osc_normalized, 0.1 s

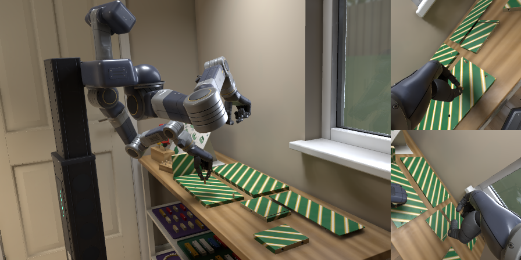R 404 -259 1093, 0 0 -100, 97 26 0, 11, tips 18 28 106, 18 66 108, 7 43 74, -10 40 66, -22 39 60. L 370 -87 859, 0 1 -100, -87 50 1, 0, tips 16 -38 125, 16 -56 125, 6 -46 63, -10 -43 56, -22 -42 51. Base. Camera -383 -1216 1330, 53 83 -20, 83 -55 -6

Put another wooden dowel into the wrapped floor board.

[0.000, 0.000, 0.000, 0.000, 0.000, 0.000, 0.76, 0.000, 0.000, 0.000, 0.000, 0.000, 0.000, 0.000, 0.000, 0.000, 0.000, 0.000, 0.000, 0.000, 0.000, 0.000, -0.016, -0.121, -0.064, 0.000, 0.000, 0.000, 1.00, 0.000, 0.000, 0.000, 0.000, 0.000, 0.000, 0.000, 0.000, 0.000, 0.000, 0.000, 0.000, 0.000, 0.000, 0.000, 0.000, 0.000, 0.000]
